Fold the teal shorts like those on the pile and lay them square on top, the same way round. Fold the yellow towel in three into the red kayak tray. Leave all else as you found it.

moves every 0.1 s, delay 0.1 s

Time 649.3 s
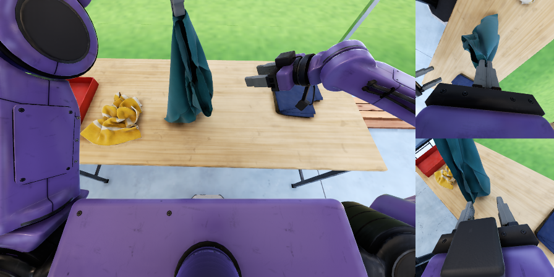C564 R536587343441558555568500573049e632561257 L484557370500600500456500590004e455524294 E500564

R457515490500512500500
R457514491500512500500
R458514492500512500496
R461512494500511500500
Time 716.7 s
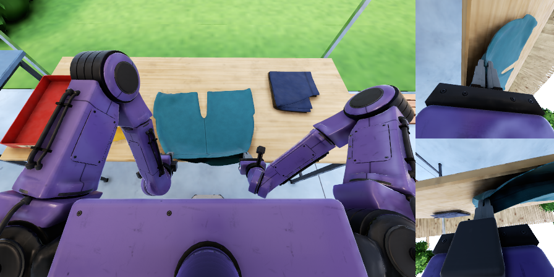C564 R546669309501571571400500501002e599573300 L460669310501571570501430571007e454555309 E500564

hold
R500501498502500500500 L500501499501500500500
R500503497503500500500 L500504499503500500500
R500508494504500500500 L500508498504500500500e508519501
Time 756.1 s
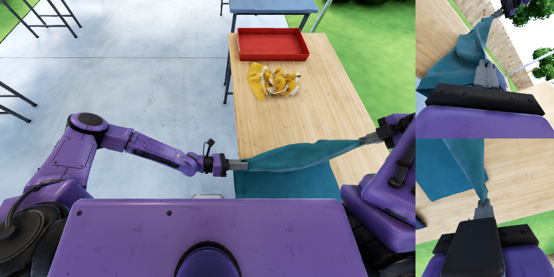C564 R641626304500599515502485599003e576518286 L540646290600503498501433426003e416597302 E500564

hold
hold
hold
hold
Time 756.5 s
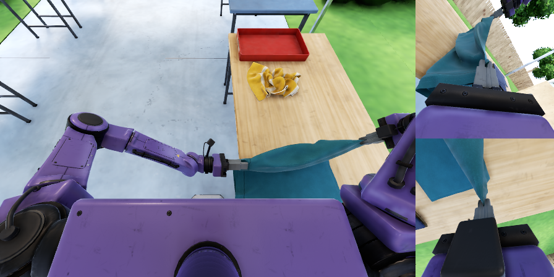C564 R641626304500599515502485599003e576519288 L540645290600503498501433426003e416597303 E500564

hold
hold
hold
hold
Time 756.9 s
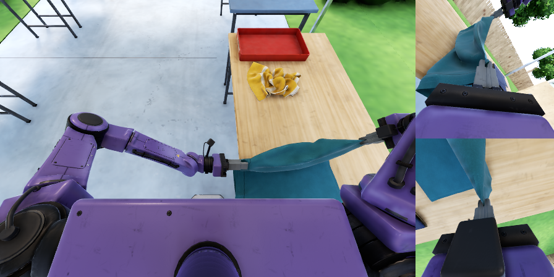C564 R641626304500599515502485599003e576519287 L540645290600503498501433426003e416597303 E500564

hold
hold
hold
hold
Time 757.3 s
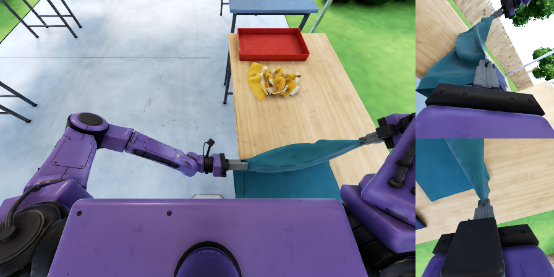C564 R641626304500599515502485599003e576519287 L540645290600503498501433426003e416597302 E500564

hold
hold
hold
hold
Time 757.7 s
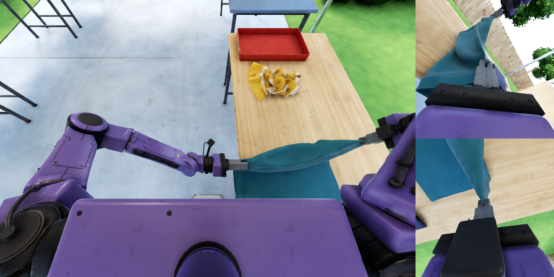C564 R641626304500599515502485599003e576519287 L540645290600503498501433426003e416597303 E500564

hold
hold
hold
hold
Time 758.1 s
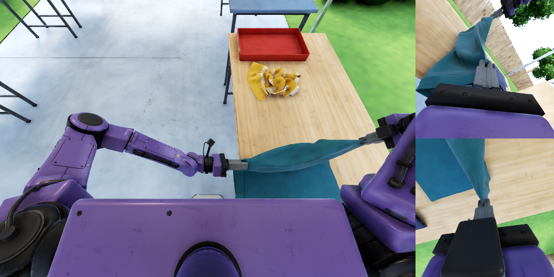C564 R641626304500599515502485599003e576519287 L540645290600503498501433426003e416597303 E500564

hold
hold
hold
hold
R500500495503500500500 L500500500503500500500
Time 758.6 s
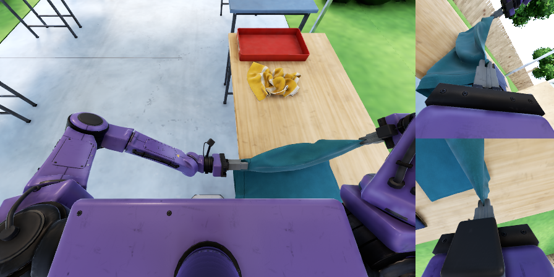C564 R641626304500599515502485599003e576519287 L540645290600503498501433426003e416597303 E500564

R500500490506500500500 L500500499506500500500e495506495
R501501480509500500500 L500500499509500500500e493510493
R501501471510500500500 L500500498510500500500e491512491
R501503462510500500500 L500501497510501500500e490515488
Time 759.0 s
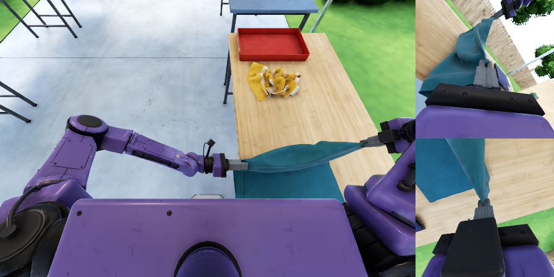C564 R641626299500597522502478597003e580515281 L540646290600504498501438421003e415599301 E500564

R501504457510500500500 L500500497510501500500e489518485
R501505457510500500500e527487466 L499502497510501500500e488519483
R501506458510500500500e523494475 L499502497510500500500e489519483
R501508462508500500500e520501487 L499504495509500500500e491519483
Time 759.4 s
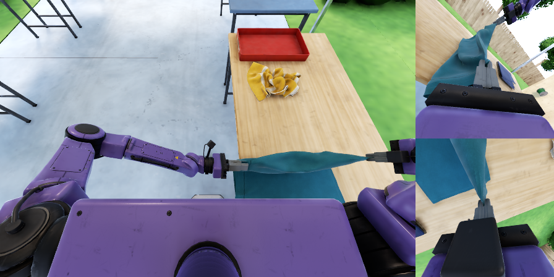C564 R641627288500595532502468595003e587511272 L540646289600504497500446416003e412603298 E500564

R501512465507500500500e520506493 L499506492508500500500e493520483
R500517468506500500500e522512500 L499509488507500500500e493522480
R501522468505500500500e526516503 L499512485506500499500e494523478
R501526469505501500500e532517497 L499515481506500499500e495524476
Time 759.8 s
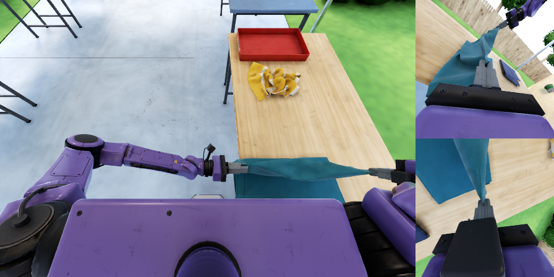C564 R641631277500592539502461592003e593511268 L540648287600504498500454411003e409609292 E500564

R502528470505500499500e536518489 L499517480506500500500e497523475
R501529473505500499500e537520487 L499518480507500500500e497522476
R501529475505500499500e535523490 L499517482506500500500e499519479
R501528478505500500500e533524490 L499517485505500500500e500515483
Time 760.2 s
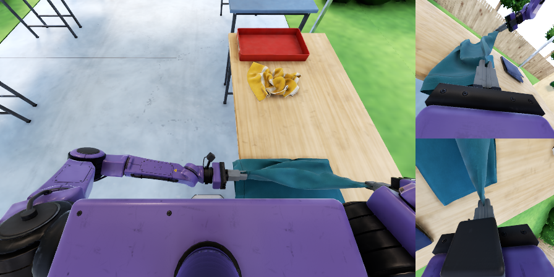C564 R641640268501590544501456590003e603517267 L539653281600504498500460408003e408617285 E500564

R501528480504501500500e531524487 L499517488504500500500e501512486
R501527483504500500500 L499516490503500500500e502511488
R501528484504500500500e528526487 L499516490503501500500e503510489
R501528484504500500500e526529491 L499516491503501500500
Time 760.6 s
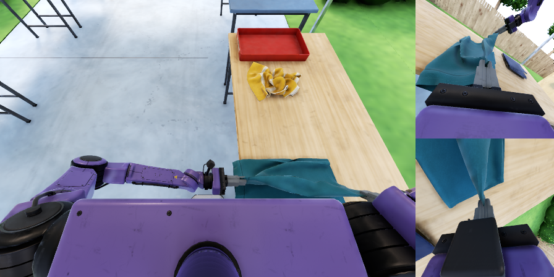C564 R642649262501587549502451587003e614525262 L539658277600504498500464407003e408621280 E500564

R501528485504500500500e525530491 L499516492503500500500
R501527487504501499500e523529487 L499517494503500500500
R501527489505500499500 L499516494503500500500
R501526490505500499500 L499516495503500500500
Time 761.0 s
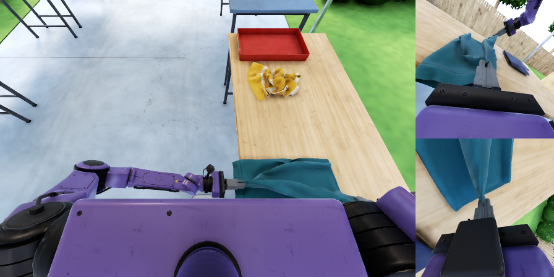C564 R642658257501585552502448585003e621533259 L539664274600504498499467406003e409624277 E500564

R501525492504500500500 L499515496
R501524494504500500500 L499515497502500500500
R501524495 L499514498
R501524496503500500500 L499515499
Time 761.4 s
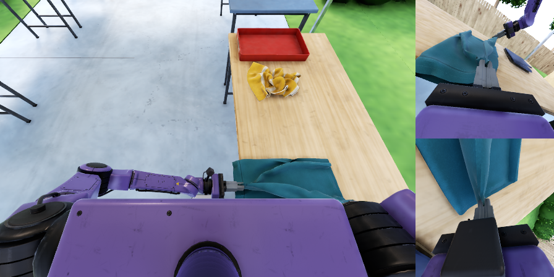C564 R642665255501583557501443582003e627542254 L539668273600504498499469405003e410626275 E500564

R501524496503500500500 L499514499
R501523497503501500500 L500514499
R500521498503501500500 L500512499
R500517499503500500500 L499510499
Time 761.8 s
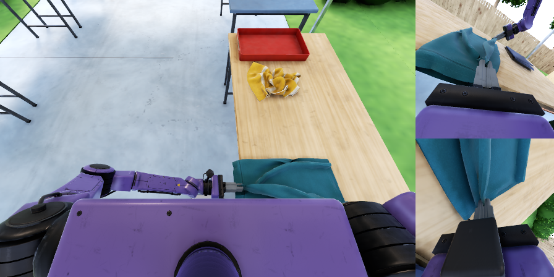C564 R643673254501581559502441581003e631549249 L539673273600504498499469405003e412627275 E500564

R500512499503500500500 L499507500
L499505500
L500502500
R500501500
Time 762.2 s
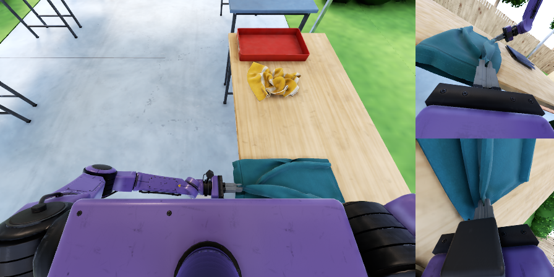C564 R643677254501579561502439579003e633554247 L539675273600504498499469405003e413628274 E500564

hold
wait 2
R500499500499500500510 L500500499500500500510
R500498501498500500520
R499496502 L499501497
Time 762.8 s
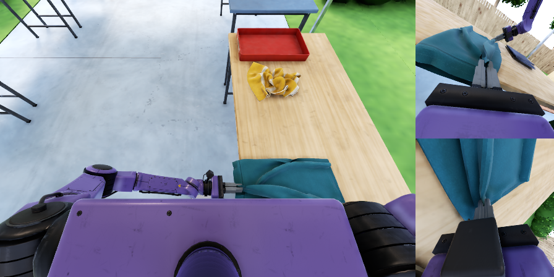C564 R643677254501579561502439579023e633554247 L539675273600504498499469405013e413628274 E500564

R499494502497500500511 L499501496500500500506
R499493503497500499500 L499501494
R499493504497500499511 L500501494500500500507
R498494505497500500500 L500501495
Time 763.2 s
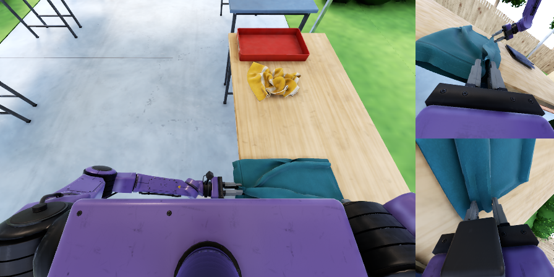C564 R643675254501581559502441581045e632552248 L538675271600504498499469405027e413628273 E500564

R498496506496500500507 L500501496
R498498506493500500500 L500501497
R497501505489500500506 L500501498499500500500
R496502506486500500500e492485512 L500500499498500500500
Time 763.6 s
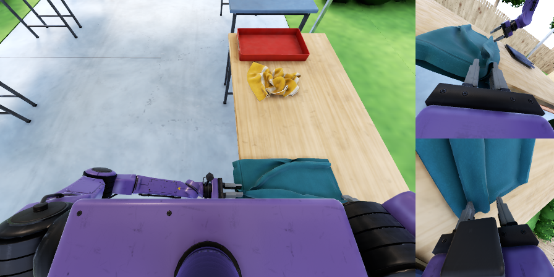C564 R642674256502584554501446584058e631549250 L538676270600504498499469405026e413629272 E500564

R495504506485500500506 L500500500497500500500
R494504507484500500500 L500500500
R493505506484500500506 L500500500497500500500
R493504504483500500500
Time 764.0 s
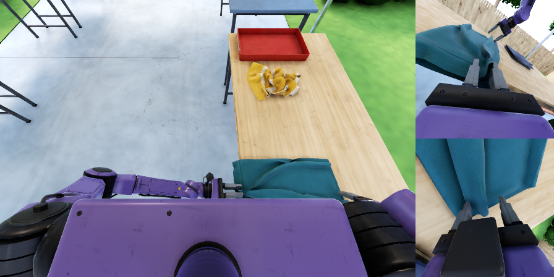C564 R641675258501591540502460591070e629545254 L538676270600504498499467406026e413629272 E500564

R492504502484500500500 L500500500498500500500
R493503500484500500500 L500500499498500500500
R493503498484500500500 L500500499497500500500
R494503496484500500500
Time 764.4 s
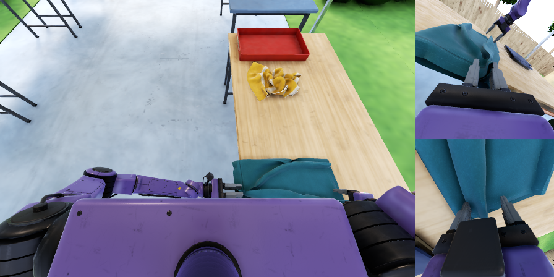C564 R639677259501597524502476597070e626542260 L538676270600504498499464407026e413629272 E500564

R494503495484500500500 L500500500497500500500
R494503495483500500500
R494502495484500500500 L500500500497499500500
R494501495484500500500 L499500499
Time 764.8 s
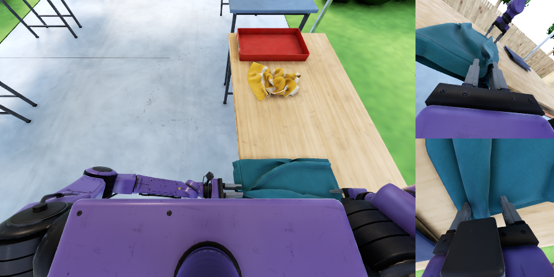C564 R637678257500600506502494600070e623541266 L538676270600504498499462408026e413628273 E500564

R494500494485500500500 L499500499497500500500
R494500494488500500500 L499501498498500500500
R493501494492500500497 L500501498498500500500
R492501492495500500500e495503508 L500501497498500500500
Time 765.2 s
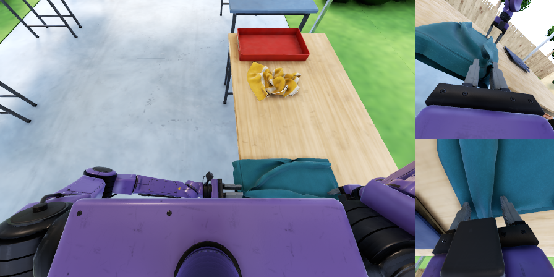C564 R635678256500600491502509600068e617542276 L538676270600504498500459409026e413628273 E500564

R493500489497500500500e502500497 L500500495498500500500
R493500487497500500500e506498491 L500500493498500500500
R493500485498500500497 L500500492498500500500
R494500484498500500500 L500500492498500500500
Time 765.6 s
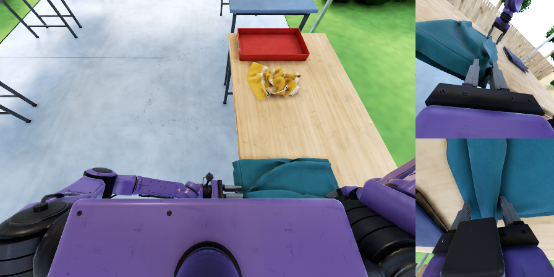C564 R632678252500599487502513599064e617543276 L538676268600504498500457410026e413629272 E500564

R494500483498500500500 L500500492498500500500
R495499482498500500500e515495471 L500500491498500500500e498503492
R494500481498500500496e518495464 L500501491497500500500
R495500481497500500500e516496463 L500501491
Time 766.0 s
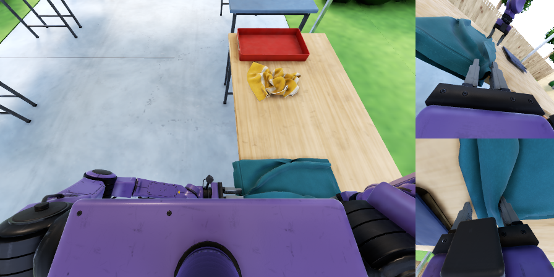C564 R631678247501599485502515599060e621541270 L538676266600504498500455411026e412629271 E500564

R496501482498500500497e514498465 L499501492498500500500
R498500483e511499471 L499500492498500500500
R499500483499500500497e509499474 L499500492497500500500
R499500483e507499476 L499500492496500500500
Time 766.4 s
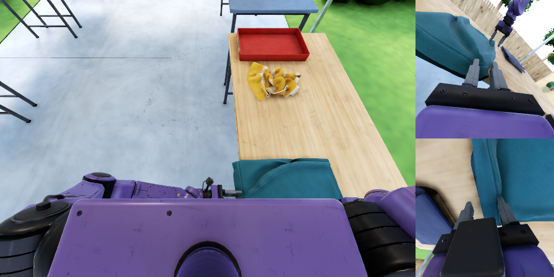C564 R630678242500599483502517599054e625540259 L538676263600504498500453412026e412630269 E500564

R499500482499500500497e506500477 L499500491496500500500
R500500482 L499500491496500500500
R500499482500500500497 L499500491496500500500
R500499483 L499500491496500500500
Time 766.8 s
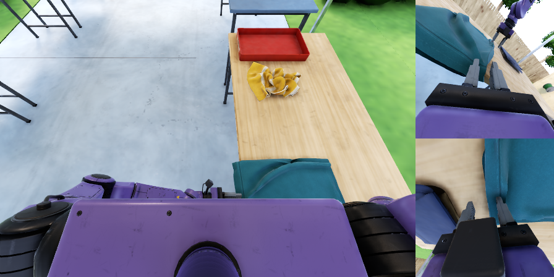C564 R630678236500598483502517598048e627540251 L538676260600504498500449414026e411631267 E500564

R499498484500500500497 L498500492496500500500
R499498486 L498500494496500500500
R499497489e500498497 L497500496496500500505
R501493492501500500500 L494499498493500500500
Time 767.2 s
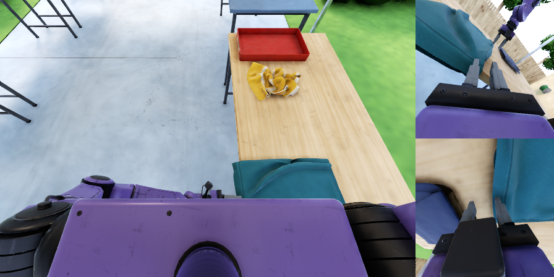C564 R629677232500599483502517599045e628539246 L537676258600504498500446416026e411631266 E500564

R503487494503500500500 L490498500491499501508
R506478496504500500500 L484496501489499501500
R508470496505500500500 L479494502488499502503
R509465497505500500500 L476493502487499501500
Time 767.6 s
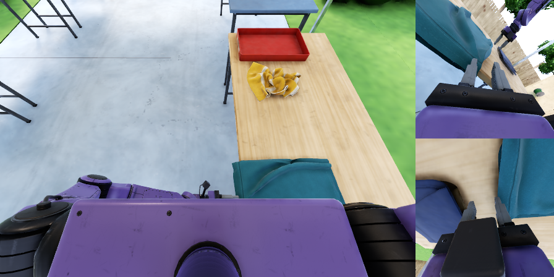C564 R630673230500599486502514599045e626536245 L534676258600505498502438422037e409630267 E500564

R510464497505500500500 L475493503487500501503
R509469499505500500500e480477516 L479494503487499501500
R507476499504500501500e484483514 L484495502488500501500
R505486500503500501500e490491510 L490497501491500501500
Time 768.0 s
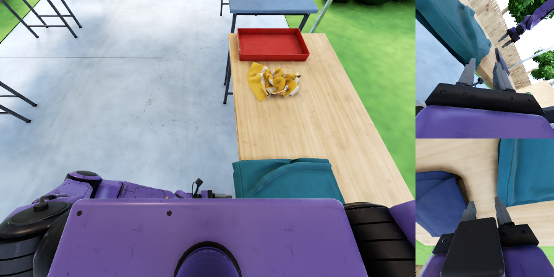C564 R634662229501600491502509600045e621527247 L527674259600506498503428431040e403625269 E500564

R502493500e495495504
Re499499501
hold
hold
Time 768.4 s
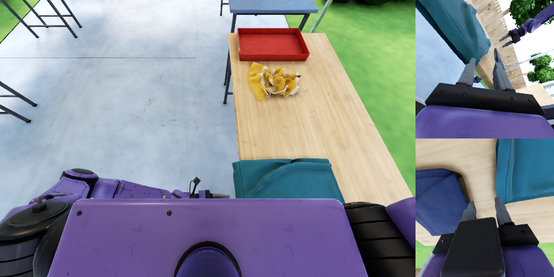C564 R634660229500600493502507600045e618524250 L525673259600507498504424436040e401623270 E500564

hold
R500499505501500500500e498499505 L499498503499498499503
R499497511e495499512 L497495506498496499505
R498494522e489498526 L495490511497494498500
R497492534501500500503e483496537 L492486516497493498500
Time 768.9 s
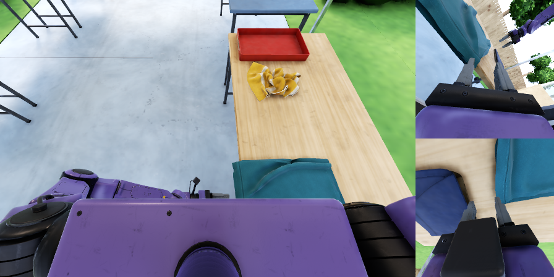C564 R634660230500600494502506600045e618524251 L525673260600506499504423436045e400623270 E500564

R496489546501500499500e476495546 L490483521497493497500
R495487555502500500500e468494550 L488481525497493497505
R493485563e459495554 L487480527497494497500
R492484569502500500500 L487479529496493497500
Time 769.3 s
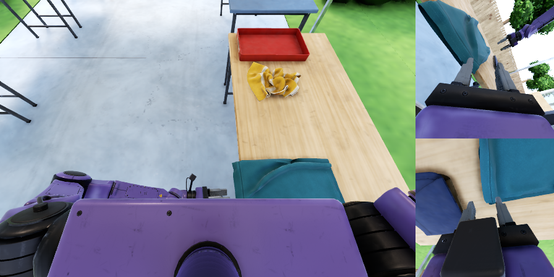C564 R634657242501600495502505600048e611523264 L522668266600504506507421439050e397621268 E500564

R490483573 L486479532495492497500
R489483575 L484480537495490496505
R488484575501500501500 L482479544494488495500
R487484573502500501503e445506534 L480480550494487495500e487488495
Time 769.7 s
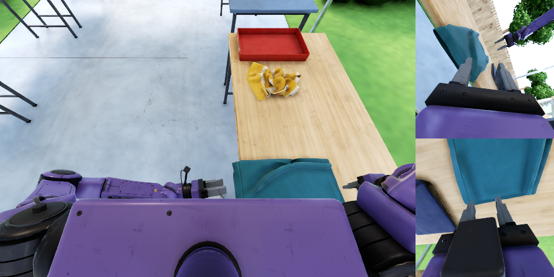C564 R632651264501600496502504600048e595522282 L518662275599502514509418444055e392617268 E500564

R487485569e451505524 L478479556494487495500
R487486564503500501500 L477478561494487495505
R485487560505500500500 L475478565494486495500
R482488557508500500505 L474477568493486495500
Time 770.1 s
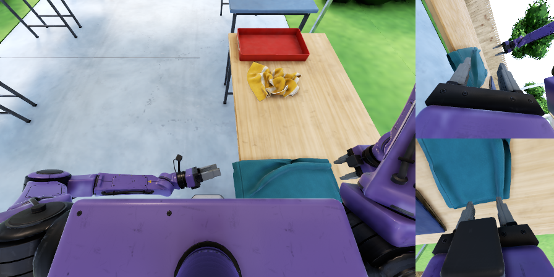C564 R628646286500600497502503600051e578524292 L512655292596498528512414451060e388613267 E500564

R476488558510500500500 L473478569493486495500
R470488558512500500503 L472477569493487495505
R464489559512500500500e474491495 L472478567494487495500e494488505
R460489558512500500503e473491494 L473478564494487495500
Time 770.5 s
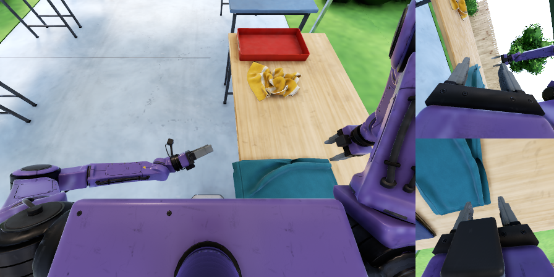C564 R621642306501600508502492600059e566522292 L503647316590496543514409461065e385606270 E500564

R455489558512500500500e472492493 L474479558494486495500
R452489556512500501503 L475480552494486495505
R449490553512499501500 L477482544493486495500
R448490549512500501500e475493490 L479482537494487495500
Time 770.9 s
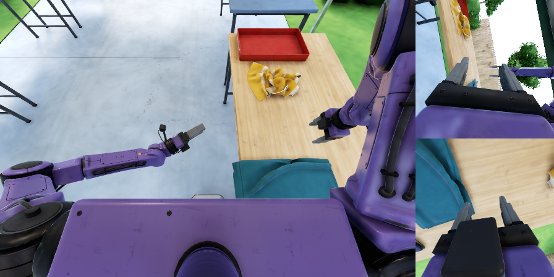C564 R609640322501598518502482598065e559521291 L496642332584494554514406468070e384605270 E500564

R448491543512500500500e486489486 L481483529494488495500
R448491537512500500505e496485484 L482483522494488496500
R449491529512500500500e500484483 L482484518494488496500
R451491523512500501500e501485484 L483483516494489496503
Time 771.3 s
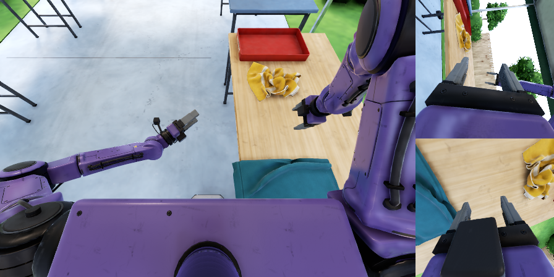C564 R593637337501595531502469595070e553518288 L490636343576495565513404476070e383603269 E500564

R453491517513500501500e496488485 L483484515495489496500
R456492512514500501500e487492487 L484484514495490496500
R469494507511500500500e498492490 L489488510496492497500
R483497503e516492494 L494493505
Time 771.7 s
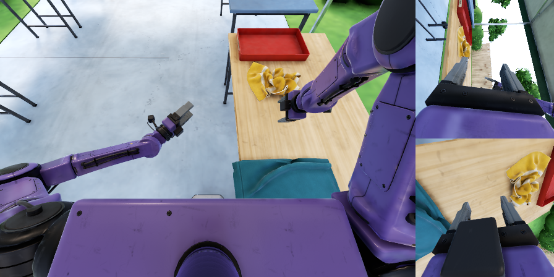C564 R576634344501589545502455589070e550514282 L484631349566496575511402485073e381602268 E500564

Re533491496
Re537493497
Re534495497
Re529497497
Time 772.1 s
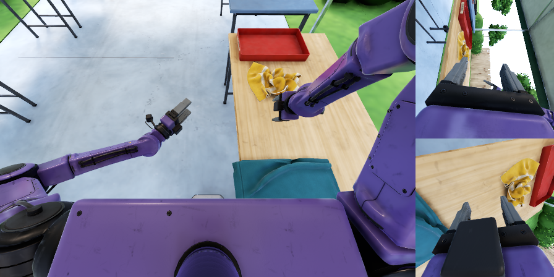C564 R574633345502587549502451587070e558512281 L483630350564497577511401487073e381602268 E500564

hold
R496499500501499500503e513499498 L498499501500499500500
R484497502505499500500e487499499 L495495504499496499500
R471495504510500500500e461501499 L490490508497493497503
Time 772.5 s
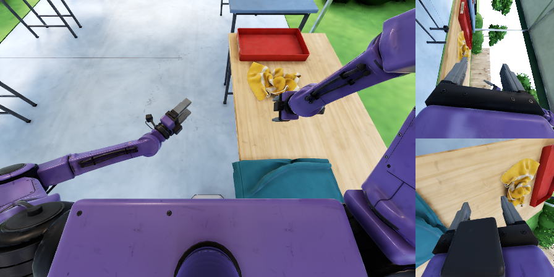C564 R574633345501587549502451587073e565511280 L483630350564497577511401487073e381602268 E500564

R460493506514500500500 L487487510496491496500
R457493505515500500500e439507495 L486487510495491496500
R468495504512500500500e466504496 L489491507496493497500
Re498500499
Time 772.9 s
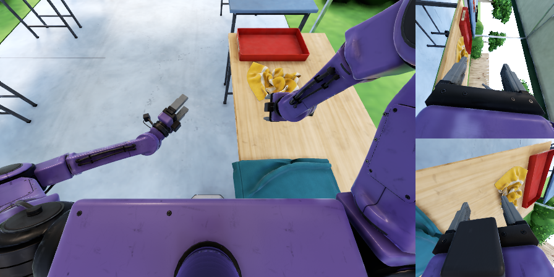C564 R562631347501580560502440580073e548512279 L480626353556498582508401492076e380600267 E500564

R495499501e523497502
Re534496504
Re538497504
R493499500502500500503e527499503 L498498501500498500500
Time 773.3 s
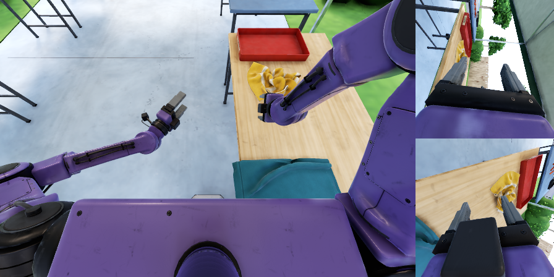C564 R559631348501577564502436577073e552511280 L479625353555499584508400494076e379600267 E500564

R479497502507500500500e504502503 L494495503498495498500e500495504
R467495503512500500500 L493492505496493497503e499487511
R460493505515500500500 L493491506495491496500e500476521
R457492505516500500503e466509504 L493493506495490496500e501467530
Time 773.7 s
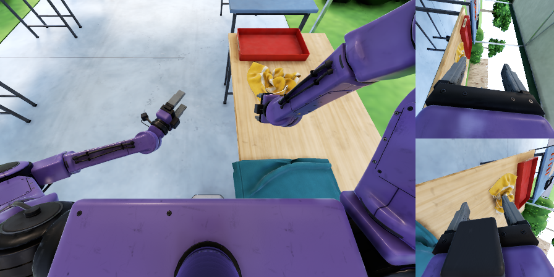C564 R555630348502573568502432573076e556512281 L478624354551499586506400495079e379599269 E500564

R457493504517500500500e476511507 L493495505494489496500e505462534
R464494503515500500500e495511512 L493498503495490497500e506465531
R477497502e520510516 L495499502e505476521
Re542509519
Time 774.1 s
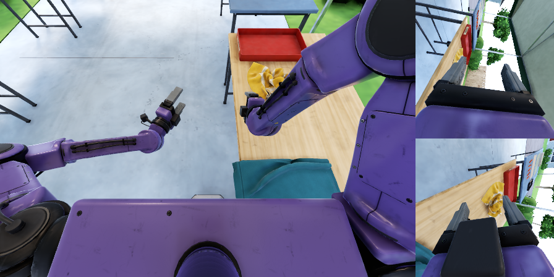C564 R542628350502561580502420561079e548515283 L476622356542502591502400502079e381589278 E500564

Re556511520
Re562514519
Re563519517
Re563523514
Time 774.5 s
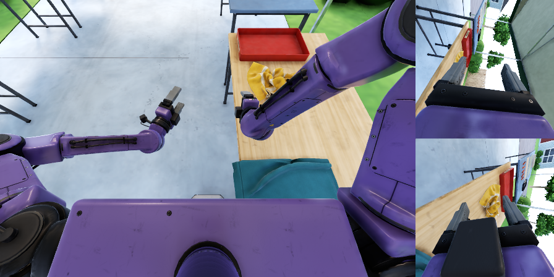C564 R539628350502557582502418557079e562518288 L475622356539503592501400503079e381585280 E500564

Re561529512
Re559532509
R494498501504500500500
R484496502509500500500
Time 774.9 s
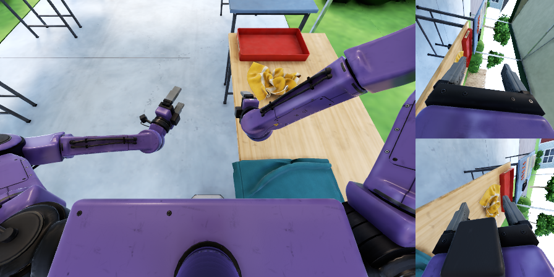C564 R539628350502557582502418557079e581526292 L475622356539503592502400503079e381585280 E500564

R473495501514500500500e470511517
R465494498516499500500e455510518
R462495493517499500500e446510517
R462494489518499501500e439510513
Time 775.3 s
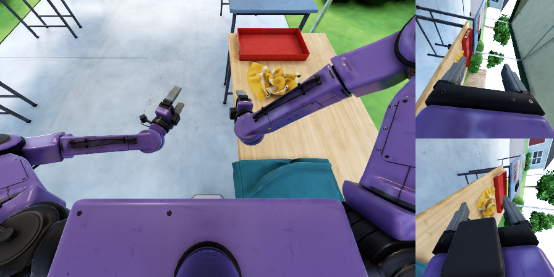C564 R533626351502548588501412548079e578530296 L475622356539503592502400503079e381585280 E500564

R465494485518500501500e433511508
R466494482518500501500e432512503
R468494481518500500500e436515500
R471495481518500500500e439517497
